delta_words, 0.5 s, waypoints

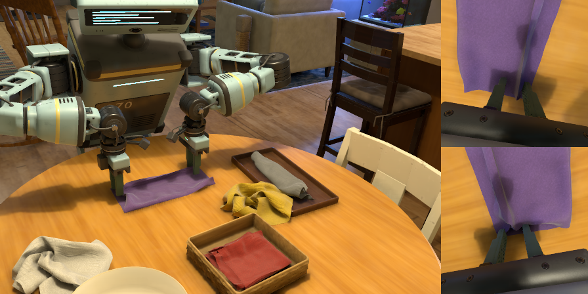R -261 696 1044, 1 100 0, 52 -1 -85, 30. L -52 696 1175, 0 100 0, -52 0 86, 30. Base. Camera 717, 2 47 88, 100 -5 0

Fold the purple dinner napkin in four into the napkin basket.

R left 2 up 8 away 4 tipaway 0 L left 2 up 8 away 4 cw 1 open 1 B500499500
